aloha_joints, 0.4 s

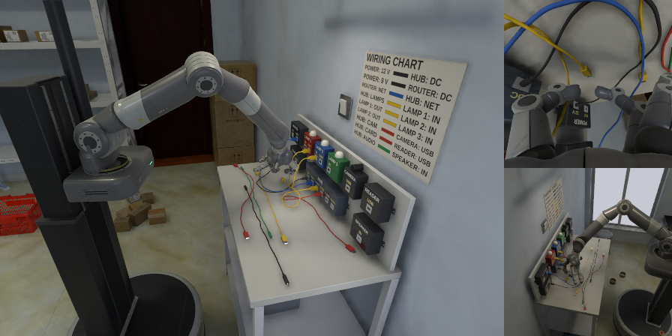R joints 5 57 32 87 -9 28 -151, 698 303 62, 17 46 -87, -91 42 4, 22, tips 0 -24 158, 30 122 159, 0 22 160, -30 119 162. Torso joints 780. Camera 507 -860 671, 4 89 -45, 100 -4 -1
[0.088, 0.992, 0.552, 1.524, -0.150, 0.488, -2.631, 0.15, 0.000, -0.024, 0.158, 0.030, 0.122, 0.159, 0.000, 0.022, 0.160, -0.030, 0.119, 0.162, 0.780]

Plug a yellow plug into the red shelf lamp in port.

[0.081, 1.052, 0.541, 1.500, -0.146, 0.437, -2.612, 0.15, 0.000, -0.024, 0.157, 0.030, 0.126, 0.156, 0.000, 0.021, 0.160, -0.030, 0.124, 0.156, 0.780]
